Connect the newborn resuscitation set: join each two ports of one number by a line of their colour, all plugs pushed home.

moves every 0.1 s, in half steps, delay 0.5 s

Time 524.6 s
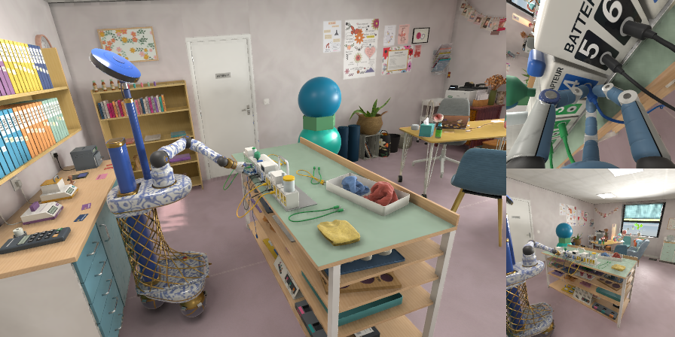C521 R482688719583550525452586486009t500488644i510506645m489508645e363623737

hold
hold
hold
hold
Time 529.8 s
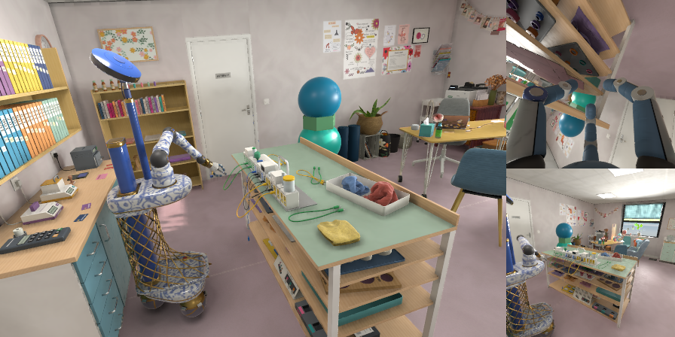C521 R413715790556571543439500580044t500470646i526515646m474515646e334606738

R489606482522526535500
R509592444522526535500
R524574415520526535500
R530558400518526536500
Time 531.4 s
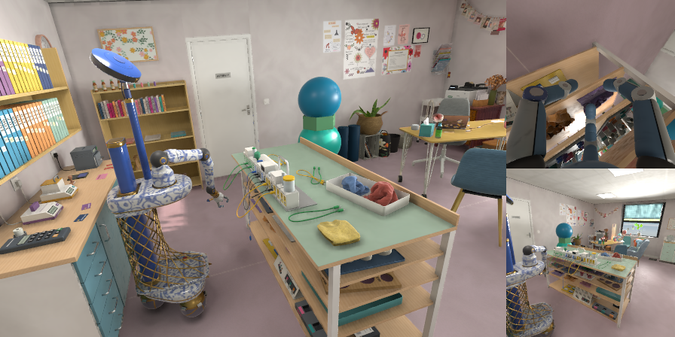C521 R410772770525579556534438571044t500470646i526515646m474515646e395643717

R500524500e502524500
R500534500e500534500
R500544500e498544498
R500546500e498546498
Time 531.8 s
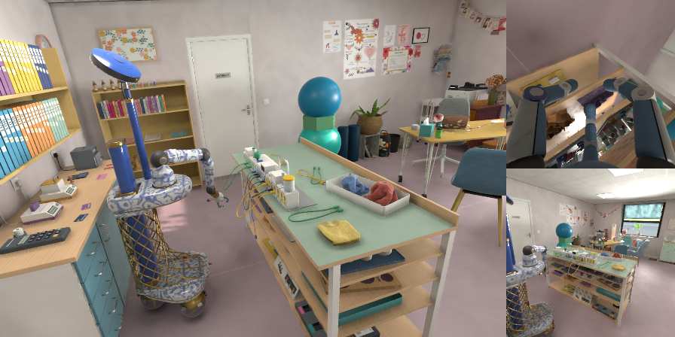C521 R410771770525579556534438571044t500470646i526515646m474515646e395643717

R500546500e500544500
R500542500e500540500
R500538500e500538500
R500536500e500536500
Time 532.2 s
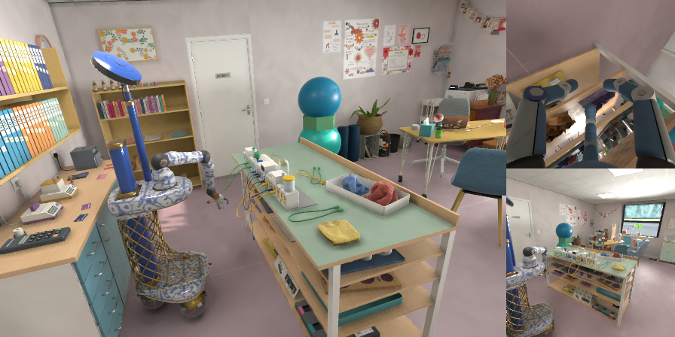C521 R410777770525579556534438571044t500470646i526515646m474515646e395648716

R500538498e500538500
R500538498e500538500
R500538500e500538500
R500536500e500536500
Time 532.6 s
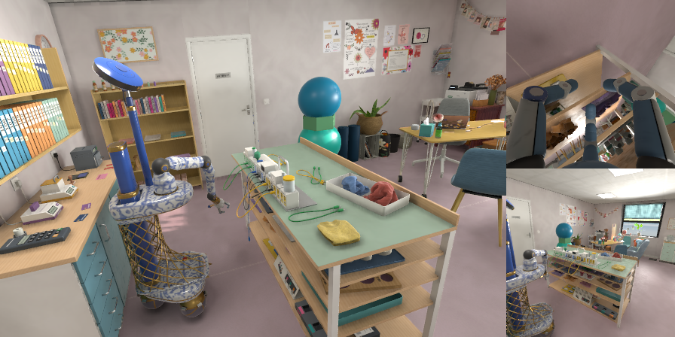C521 R410787770525579556534438571044t500470646i526515646m474515646e395659716

R500534500e502534500
R500540500e500540500
R500542500e500542500
R500532500e502532502
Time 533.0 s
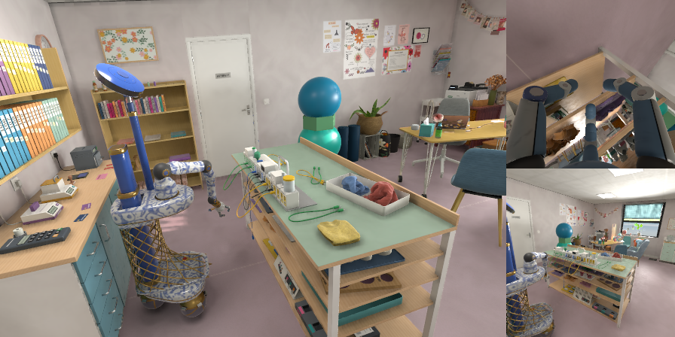C521 R410795770525579556534438571044t500470646i526515646m474515646e395667716

R500520500e502520502
hold
hold
hold
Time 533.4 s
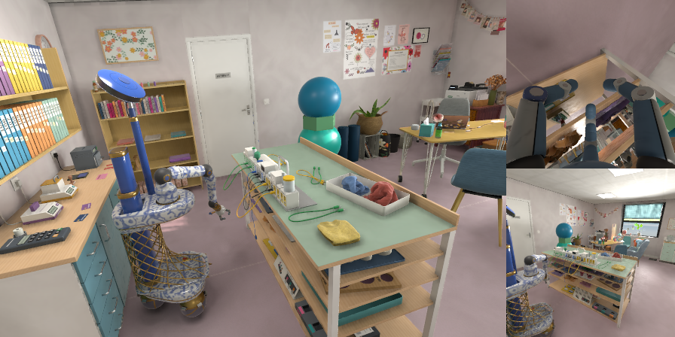C521 R410804770525579556534438571044t500470646i526515646m474515646e395676716

hold
hold
hold
B501498500
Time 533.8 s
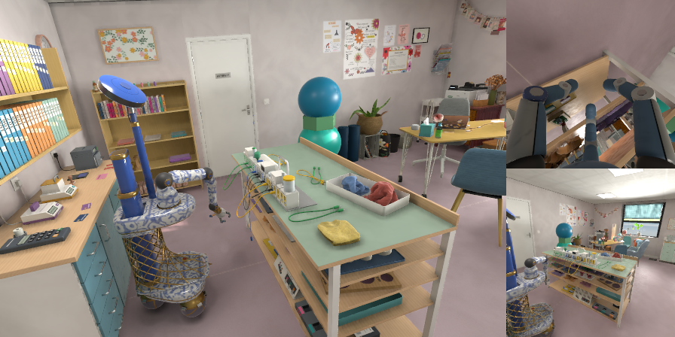C521 R410809770525579556534438571044t500470646i526515646m474515646e395680716

B503492500
B507482500
B511472500
B515463500
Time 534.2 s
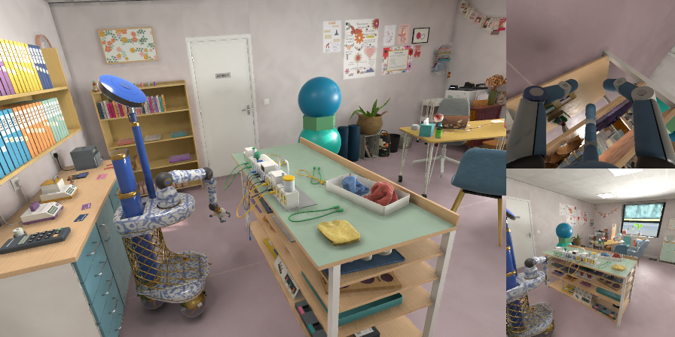C521 R410809770525579556534438571044t500470646i526515646m474515646e395680716

B518455500
B520448500
B522444499
B523441499
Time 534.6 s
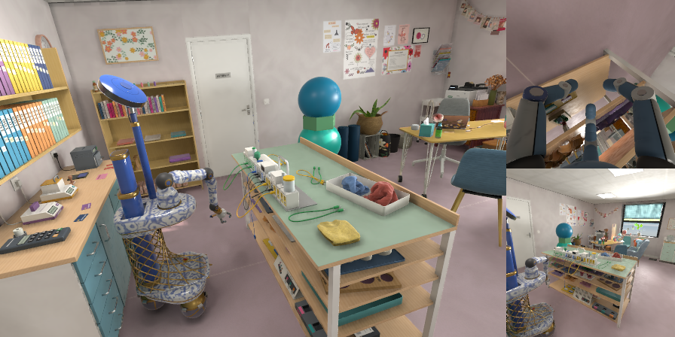C521 R412809767525579556534438571044t500470646i526515646m474515646e398680713

B524439500
B524438500
B524440500
B522444500
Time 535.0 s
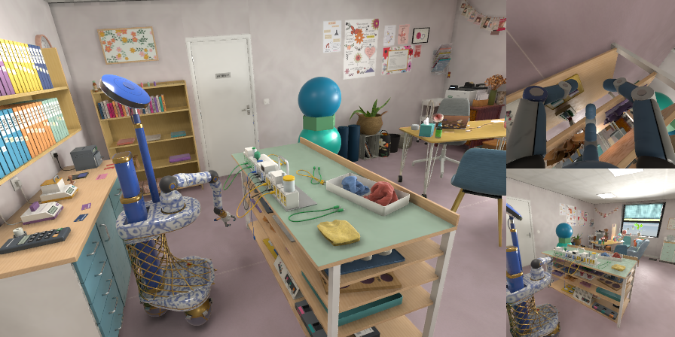C521 R424809750525579556534438571044t500470646i526515646m474515646e410680697

B520449500
B517456499
B515463499
B511472500
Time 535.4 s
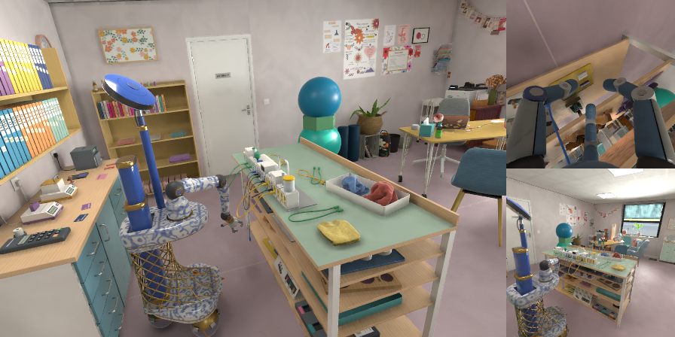C521 R441809727525579556534438571044t500470646i526515646m474515646e427680673

B507482500
B503492500
hold
hold
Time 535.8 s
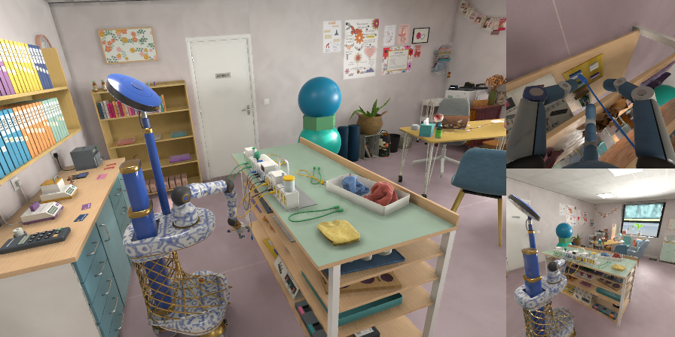C521 R454809709525579556535438571044t500470646i526515646m474515646e441680653

hold
hold
hold
hold
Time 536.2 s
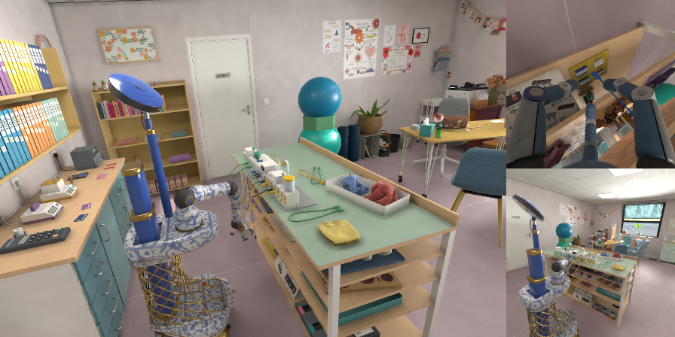C521 R461809699525579556535438571044t500470646i526515646m474515646e447681646

hold
hold
hold
R501516518494498499500
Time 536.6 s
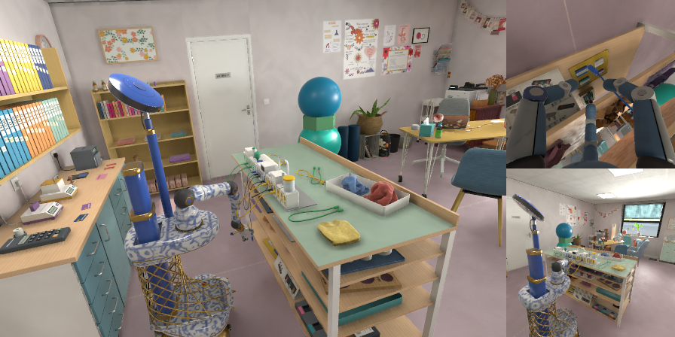C521 R461809700525579556535438571044t500470646i526515646m474515646e446680646

R500536536486498498500
R500548549481498497500
R502550550483496497500
R505544542489498498500
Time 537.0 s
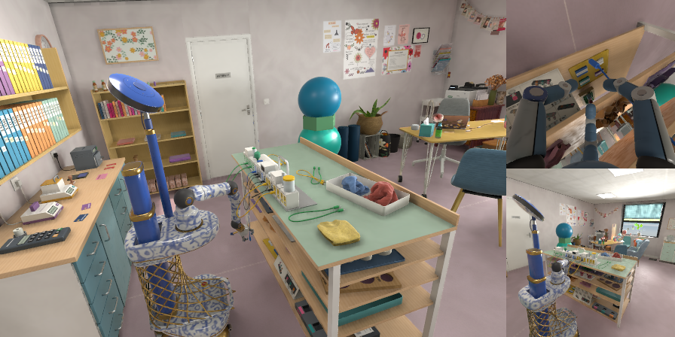C521 R461809700525579556535438571044t500470646i526515646m474515646e446680646

R507536527496500499500
R504522513498500500500
hold
hold
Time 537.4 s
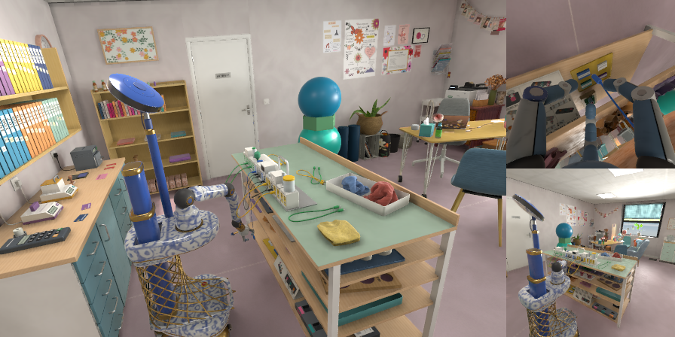C521 R462816706525583549533445577044t500470646i526515646m474515646e438687651

hold
hold
hold
hold
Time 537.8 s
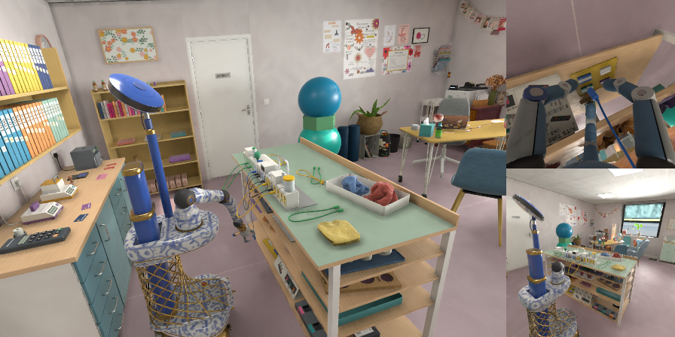C521 R463824712525586545532449580044t500470646i526515646m474515646e431698651

hold
hold
hold
hold
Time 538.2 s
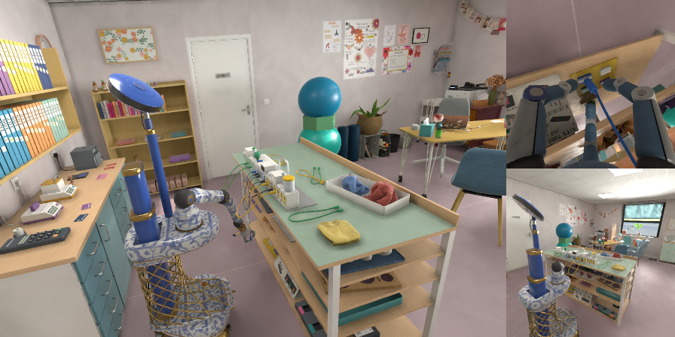C521 R463824712525586545532449580044t500470646i526515646m474515646e431698651

hold
hold
hold
hold
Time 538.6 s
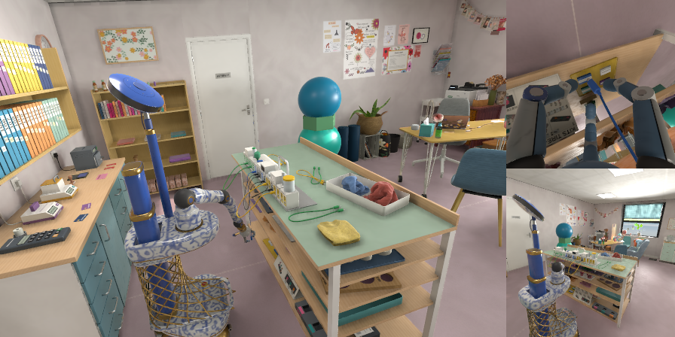C521 R463824712525586545532449580044t500470646i526515646m474515646e431698651

hold
hold
R503508504502500500500t500501500i498499500m501499500
R504518510504500499500t500507500i494497500m506496500
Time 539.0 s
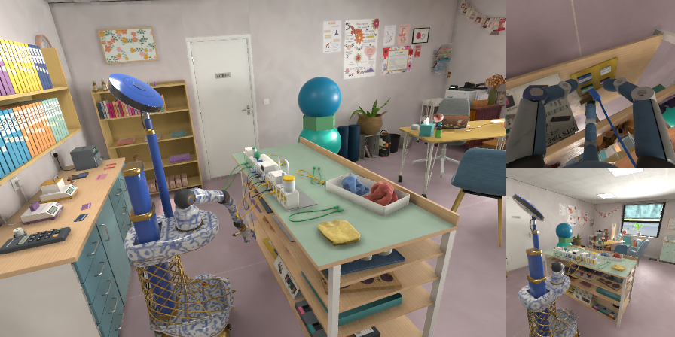C521 R463824712525586545532449580044t500470646i526515646m474515646e431698651

R504520510t500511500i490495500m509494500
R504518510504500497500t500511500i490494500m510495500
Rt500511500i490494500m510495500
Rt500506500i495497500m505497500
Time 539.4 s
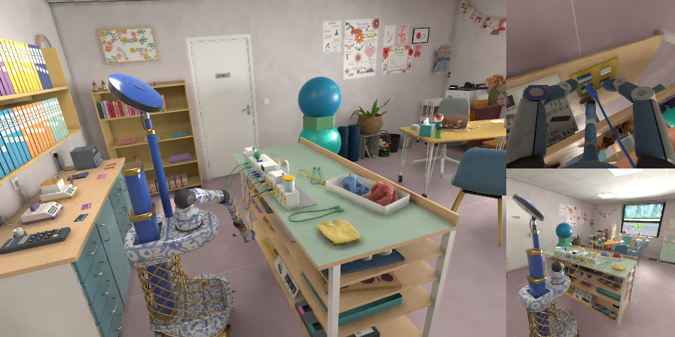C521 R463824712525586545532449580044t500470646i526515646m474515646e431698651

Rt500507497i491495495m509495495
R500500500t500514492i480489487m519489487
Rt500521486i471484477m529484478
Rt500518488i470486476m530486477
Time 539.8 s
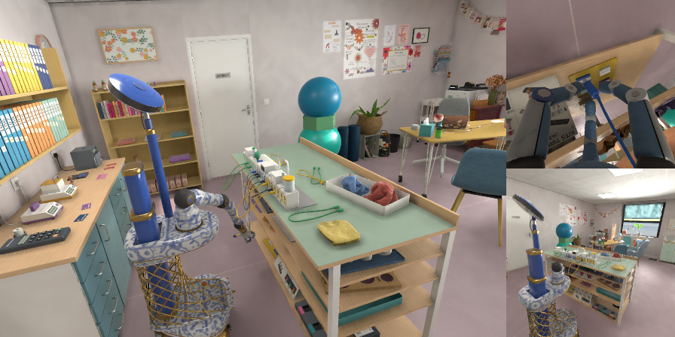C521 R464828714525585547532447579029t500478646i520511647m480511646e428706648

Rt500516490i470487477m529487478
Rt500515491
Rt500512492i472489479m528488479
Rt500509494i473491480m526488480
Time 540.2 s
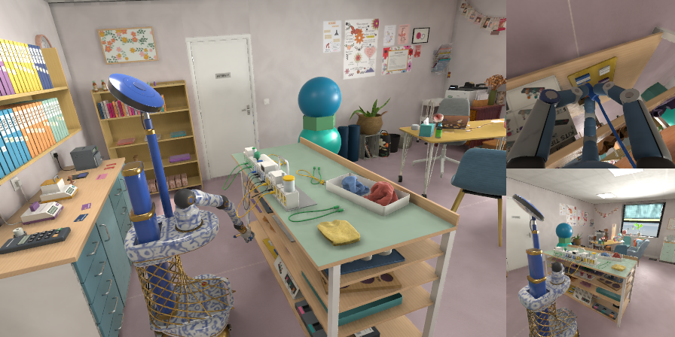C521 R464829714526584547531446578008t500490643i513505645m487505645e428706648

hold
R500496500t500490508i500507504m499503504
R500472500t500492506i495504500m504500500
R496444499498496500500t500503499i481496489m518493489
